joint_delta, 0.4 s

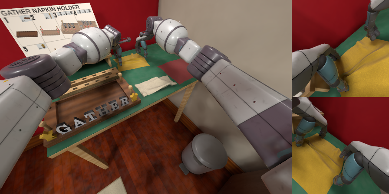R joints 114 18 -58 39 66 -61 -8, 1088 -179 53, 0 0 -100, 92 39 0, 80, tips 21 8 153, 30 108 155, 6 108 154. L joints 119 7 -82 40 53 -61 48, 1085 12 19, 1 0 -100, -99 -13 -1, 104, tips 21 4 153, 29 -119 154, 6 -123 154. Torso joints 270. Base. Camera 257 -18 457, 65 -15 -75, -23 -97 0

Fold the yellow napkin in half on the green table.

R500499500498500500499501t500500500i500500500m500500500 L500492503479504507486494t500499500i501501501m500508501 B500500500
